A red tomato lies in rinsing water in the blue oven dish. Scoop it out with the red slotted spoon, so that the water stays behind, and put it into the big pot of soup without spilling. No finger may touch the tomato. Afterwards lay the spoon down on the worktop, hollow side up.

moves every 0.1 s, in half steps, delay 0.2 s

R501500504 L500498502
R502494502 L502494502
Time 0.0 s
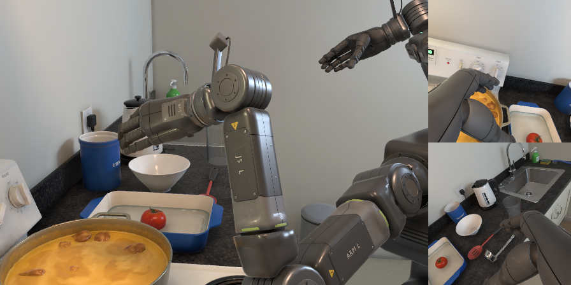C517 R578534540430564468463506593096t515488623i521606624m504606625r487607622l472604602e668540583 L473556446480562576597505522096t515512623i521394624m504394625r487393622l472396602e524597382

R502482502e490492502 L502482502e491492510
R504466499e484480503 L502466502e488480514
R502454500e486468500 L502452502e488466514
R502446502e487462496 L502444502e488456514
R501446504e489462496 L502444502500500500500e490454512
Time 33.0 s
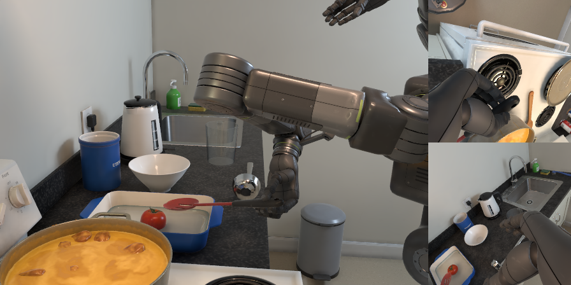C517 R578503540430564468463506593096t515488623i521606624m504606625r487607622l472604602e662515583 L528595456441507420468407516009t516465624i520441625m504441626r487441621l472445609e503534449

L502498501
hold
hold
L494504502489504499500e503494520
L487508506481506497500e508490539
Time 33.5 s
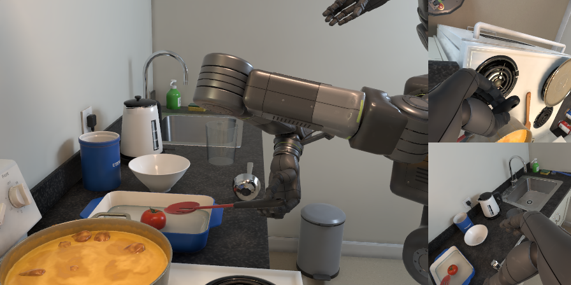C517 R578503541430564468463507593096t515488623i521606624m504606625r487607622l472604602e662515583 L528594455441507420467407517009t516465624i521441625m505441626r487441621l472445609e503533448

L482512511478508495500e510500547
L483516515478508495500
L483520513482508494500
L481522513488506495500
L475518517493504498500
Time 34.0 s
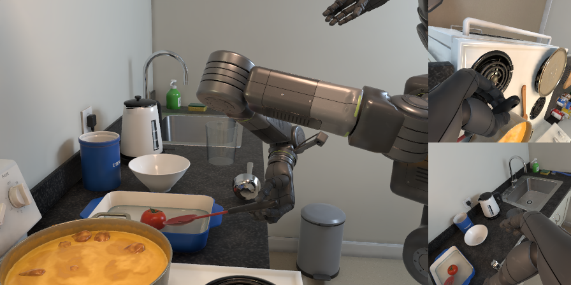C517 R578503541430564468463507593096t515488623i521606624m504606625r487607622l472604602e662514583 L524597457437496423465413534009t516465624i520441625m505441626r487441621l472445609e505534456

L470512520496502499500
L467506525
L466500528t503470486r501505498
L464498528
L464498528
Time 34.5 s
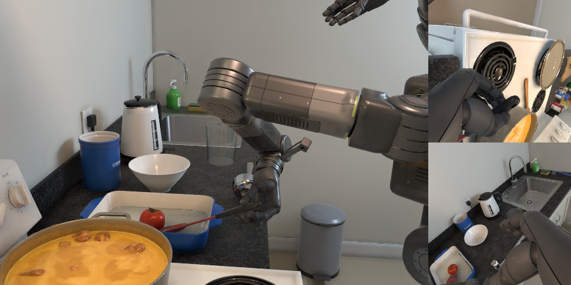C517 R578503541430564468463507593096t515488623i521606624m504606625r487607622l472604602e662514583 L517601463435493424464415539009t516465624i521441625m505441626r487441621l472445609e505538460

L463498526
L464498528
L464498528
L464498528e507496517
L463498526
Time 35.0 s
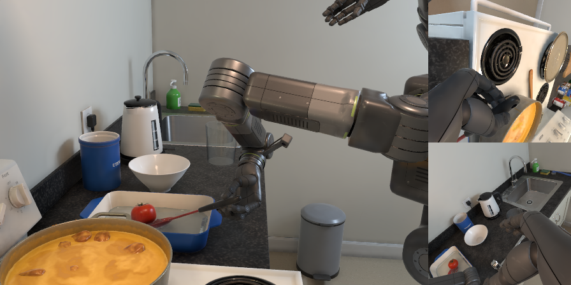C517 R578503541430564468463507593096t515488623i521606624m504606625r487607622l472604602e662514583 L507601470435493424464415539009t516465624i521441625m505441626r488441621l472445609e506538462

L463498526
L467500525
L469502525
L471506524503502503500
L471508522503502505500
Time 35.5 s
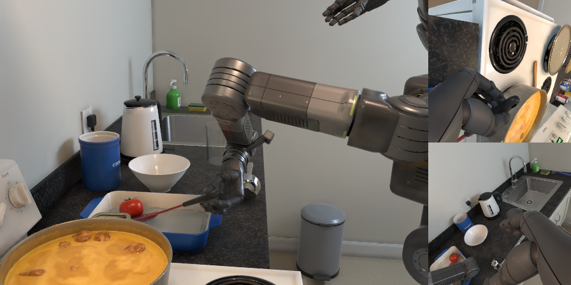C517 R578503541430564468463507593096t515488623i521606624m504606625r487607622l472604602e662514583 L497601477435493424464415539009t516465624i521441625m505441626r488441621l472445609e507538466

L474508519503500505500
L477510516503500505500
L481512515505502505500
L481512513506502507500
L481512513506500507500
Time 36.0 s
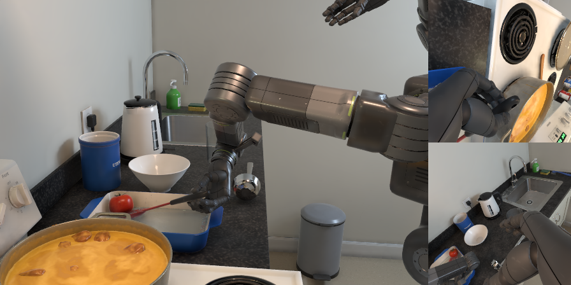C517 R578503541430564468463507593096t515488623i521606624m504606625r487607622l472604602e662514583 L490604483435493424467413537009t516465624i521441625m505441626r488441621l472445609e508541470

L483512513504500507500
L492510508506500509500
L500506500509502512500
L507502494512502513500
L510498491512500513500
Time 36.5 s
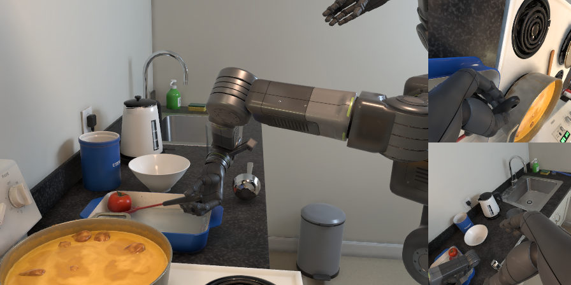C517 R578503541430564468463507593096t515488623i521606624m504606625r487607622l472604602e662514583 L486608486435492424472410533009t516465624i521441625m505441626r488441621l472445609e509544472

L512498491512500513500i499517493l501502499
L512498491510500516500
L511498493510500516500
L509496494512500515500t506467485
L509496494513498517500
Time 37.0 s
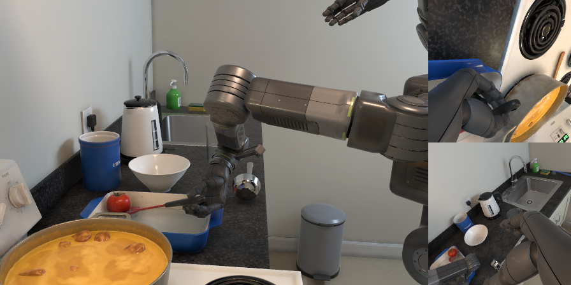C517 R578503541430564468463507593096t515488623i521606624m504606625r487607622l472604602e662514583 L488608484436492424482405525009t513467624i520444625m505442626r488440622l472443610e508542469

L511496493513498517500
L512496491512500515500
L516494490512500513500
L517492487512500513500t508467485i501515493
L515490488512500513500
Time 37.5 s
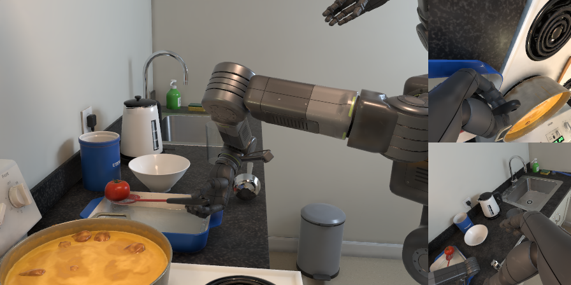C517 R578503541430564468463507593096t515488623i521606624m504606625r487607622l472604602e662514583 L490608482437492423494401516009t513467624i519444625m505442625r488440622l472443610e507540467

L514492490511500511500
L513494493509500510500i498513495
L509496496
L503496497
hold
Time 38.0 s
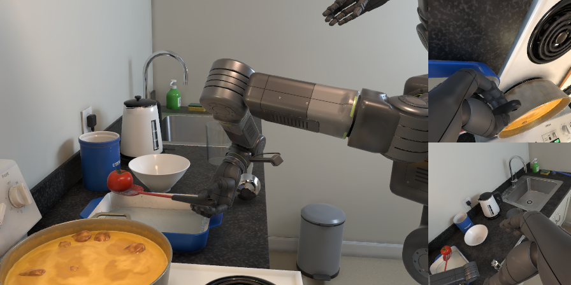C517 R578503541430564468463507593096t515488623i521606624m504606625r487607622l472604602e662514583 L494607480438493422503400507009t514467624i521444625m505442625r488440622l472443610e506538464

hold
hold
hold
hold
hold
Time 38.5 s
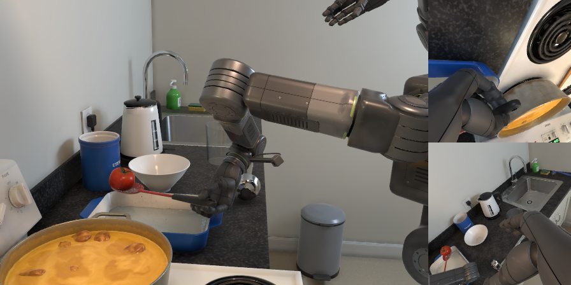C517 R578503541430564468463507593096t515488623i521606624m504606625r487607622l472604602e662514583 L494607480438493422503400507009t514467624i521444625m505442625r488440622l472443610e506538463

L502496499503500503500t508467485i500514494m499511495
hold
hold
hold
hold
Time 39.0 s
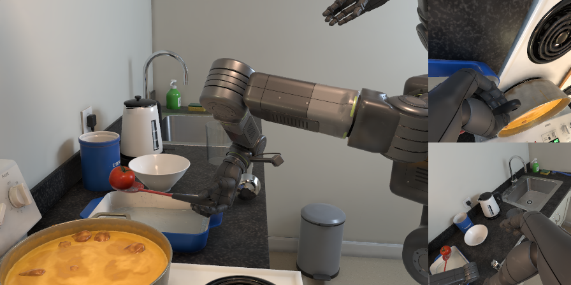C517 R578503541430564468463507593096t515488623i521606624m504606625r487607622l472604602e662514583 L494607480438493422503400507009t514467624i522444625m503442625r488440622l472444609e506538463

hold
hold
hold
Lt509467485i498513495m501510496r500507497
hold
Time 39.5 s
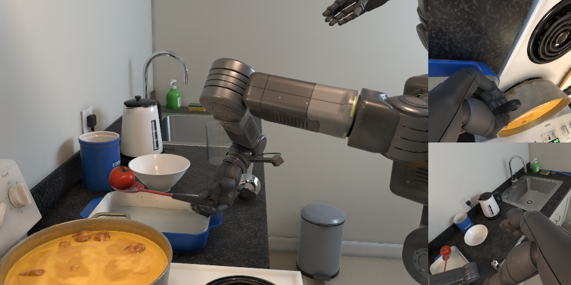C517 R578503541430564468463507593096t515488623i521606624m504606625r487607622l472604602e662514583 L494607480438493422503400507009t515467624i522444625m503442625r488440622l472444609e506538463

hold
hold
hold
hold
hold
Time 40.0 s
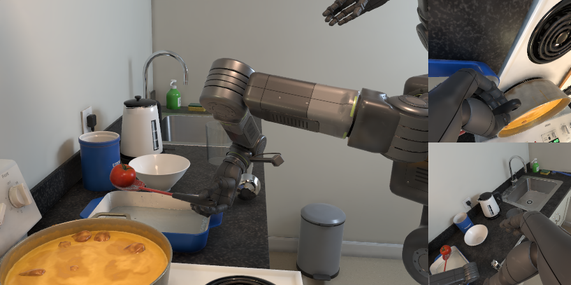C517 R578503541430564468463507593096t515488623i521606624m504606625r487607622l472604602e662514583 L494607480438493422503400507010t515467624i522444625m503442626r487440621l472444609e506538463

hold
hold
hold
hold
hold
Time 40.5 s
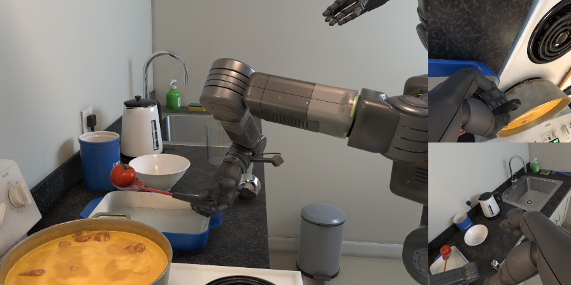C517 R578503541430564468463507593096t515488623i521606624m504606625r487607622l472604602e662514583 L494607480438493422503400507010t515467624i522444625m503442626r487440621l472444609e506538463

hold
hold
hold
hold
hold
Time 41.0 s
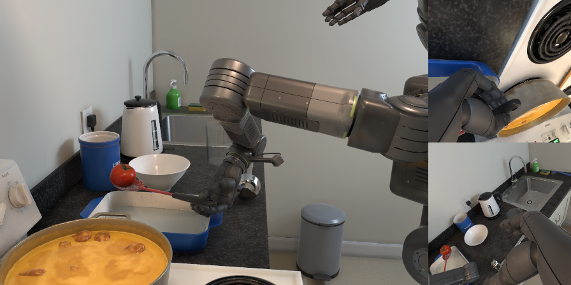C517 R578503541430564468463507593096t515488623i521606624m504606625r487607622l472604602e662514583 L494607480438493422503400507010t515467624i522444625m503442626r487440621l472444609e506538463

Lt509467485i498514494m501511495
hold
hold
hold
hold
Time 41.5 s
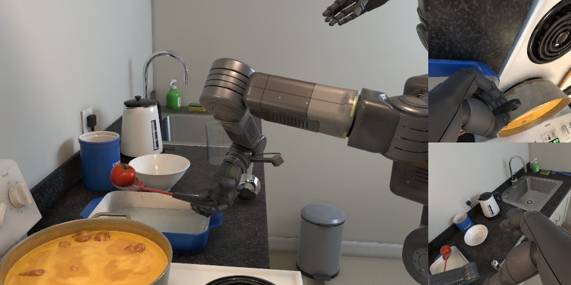C517 R578503541430564468463507593096t515488623i521606624m504606625r487607622l472604602e662514583 L494607480438493422503400507009t515467624i522444625m503442626r487440621l472444609e506538463

hold
hold
hold
hold
hold
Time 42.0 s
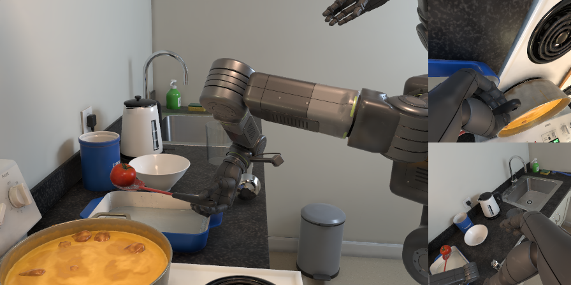C517 R578503541430564468463507593096t515488623i521606624m504606625r487607622l472604602e662514583 L494607480438493422503400507009t515467624i522444625m503442626r487440621l472445609e506538463

hold
hold
hold
hold
hold
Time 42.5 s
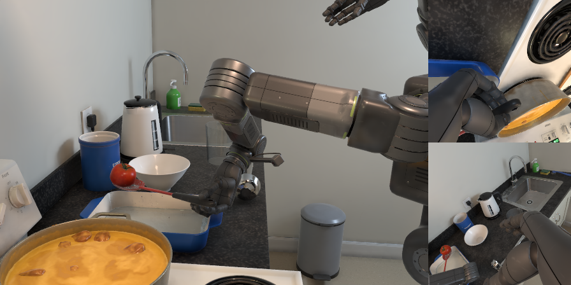C517 R578503541430564468463507593096t515488623i521606624m504606625r487607622l472604602e662514583 L494607480438493422503400507009t515467624i522444625m503442626r487440621l472445609e506538463

L509490496501492504500
L514482492502482506500
L516474490504474507500
L516470490504470507500m502511495r501506498l499502499
L513470493504466507500
